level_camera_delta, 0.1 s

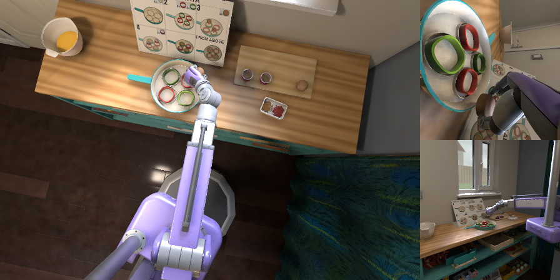R -61 1015 382, 25 74 63, -93 0 37, 23, tips 15 16 122, 15 74 123, 7 33 70, -8 29 64, -17 31 56. Base. Camera 1105, 0 100 8, 100 0 0

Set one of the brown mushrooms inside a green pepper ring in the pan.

R444500497500500500484t501510498i501489499m500500501r500500499l501500501
